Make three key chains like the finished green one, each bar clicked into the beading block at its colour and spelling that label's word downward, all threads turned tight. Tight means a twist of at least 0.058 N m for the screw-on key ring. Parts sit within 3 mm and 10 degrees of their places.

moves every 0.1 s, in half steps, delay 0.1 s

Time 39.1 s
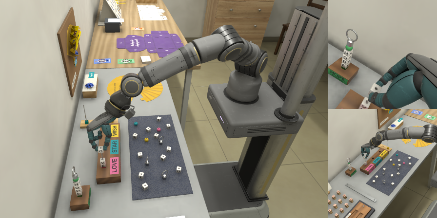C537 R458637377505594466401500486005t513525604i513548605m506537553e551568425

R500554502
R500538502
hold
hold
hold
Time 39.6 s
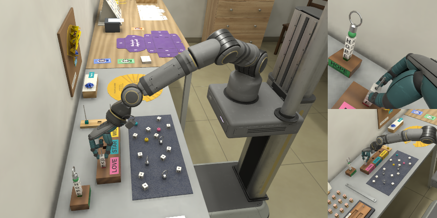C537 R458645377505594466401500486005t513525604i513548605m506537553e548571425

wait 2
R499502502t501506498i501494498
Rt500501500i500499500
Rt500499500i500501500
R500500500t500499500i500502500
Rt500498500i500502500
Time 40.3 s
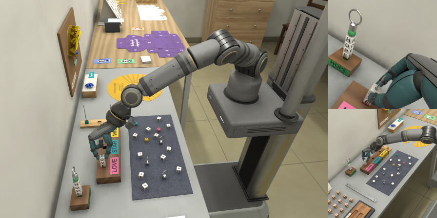C537 R458646377505594466401500486006t513524605i513549606m506537553e548572425

Rt500497500i499503500
Rt500492500i499511500m500500503
R500498506t500490500i500513500
R502490526t500494500m500498505e502482510
R505486552498496500500t500498500m500500505e501464529
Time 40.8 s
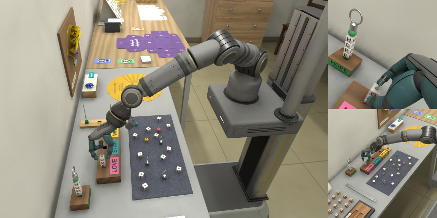C537 R458646377505594466401500486018t513517605i513558606m506537555e548572425

R522494581498486500500m500500505e493440562
R542506601500474500500m500501504
R559516613500464500500
R571522616500458500500
R577524617500454500500
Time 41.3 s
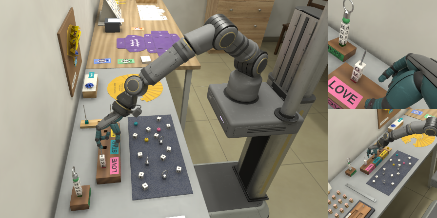C537 R462646392508594467403500476022t513515605i513564606m506536562e546562437

R579526618500452500500
R580528620500452500500
R578530621500454500500
R574530615500456500500
R570528608498458500500
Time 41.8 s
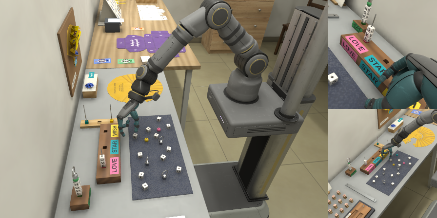C537 R478652414517594471414500448022t513515605i513564606m506537562e545554457

R557524589500466498500
R544518567500474498500
R527510541500484498500
hold
hold
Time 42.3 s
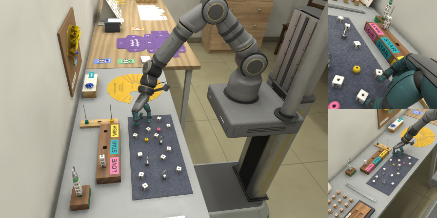C537 R488656431523594475427500431022t513515605i513564606m506537562e545553465

hold
R500500502
hold
R500502500t500503500i500496500
R507512496t500505500i500494500
R512524489t500505500
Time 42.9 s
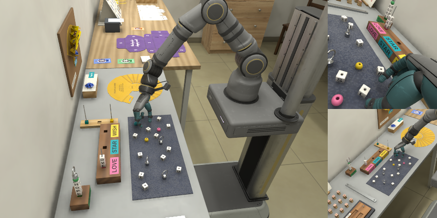C537 R489656432524594475428500430020t513516605i513562606m506537562e545554465

R517530485500502500500t500505500i500494500e492510492
R517530485t500504500i500494500
Rt500504500i500494500
Rt500505500i500493500
R502504500i500493500
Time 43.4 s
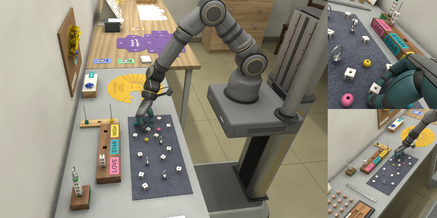C537 R492661429524594475428500431010t513523605i513553606m506537562e544555464

Rt500505500i501493500
Rt500501500i501497499
R500500500t500506498i501493497m500500499
Rt500510497i501490496m500500497
R500496498t501512496i502489496
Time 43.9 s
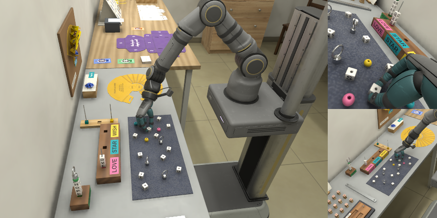C537 R492662429524594475428500431005t513525605i513548606m506537562e543555464

R497470495m500500497
R488442484500504500500t501512497i502488496m500500497
R468428456500516500500
R448428424500528500500
R432436402500536500500m500500497
